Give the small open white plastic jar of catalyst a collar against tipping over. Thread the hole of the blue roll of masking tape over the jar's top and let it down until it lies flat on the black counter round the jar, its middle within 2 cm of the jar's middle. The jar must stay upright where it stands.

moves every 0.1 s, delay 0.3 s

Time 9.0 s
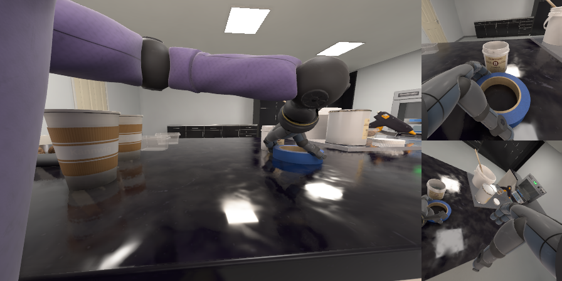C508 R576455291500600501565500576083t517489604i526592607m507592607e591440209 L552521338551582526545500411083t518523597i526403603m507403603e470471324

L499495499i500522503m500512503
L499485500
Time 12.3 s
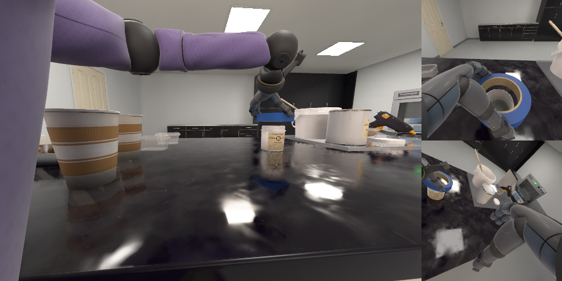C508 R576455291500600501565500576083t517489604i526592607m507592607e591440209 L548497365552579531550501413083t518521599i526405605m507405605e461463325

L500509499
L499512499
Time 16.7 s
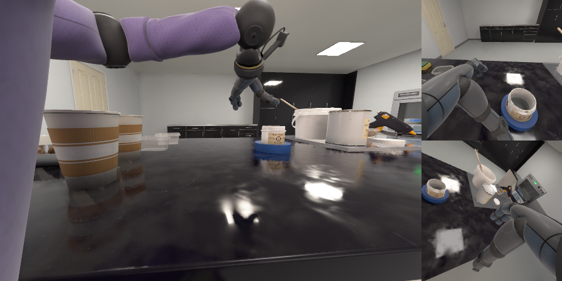C508 R576455291500600500565500576083t517489604i526592607m507592607e591441209 L533491355553579531550501413083t517531590i526387592m507387592e446459327

hold
hold
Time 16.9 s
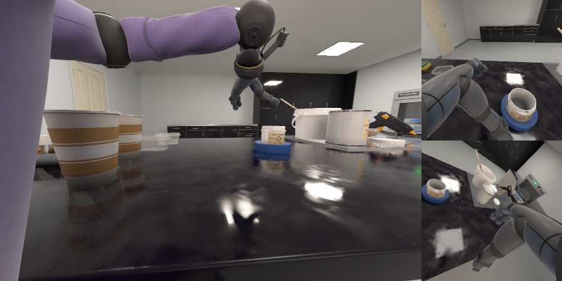C508 R576455291500600501565500576083t517489604i526592607m507592607e591441209 L533491355553579531550501413083t517531590i526387592m507387592e446459327

hold
hold
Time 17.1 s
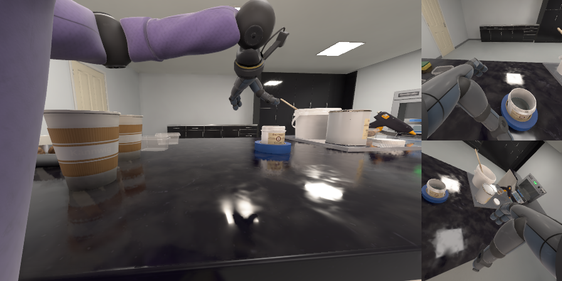C508 R576455291500600501565500576083t517489604i526592607m507592607e591441209 L533491355553579531550501413083t517531590i526387592m507387592e446459327

done
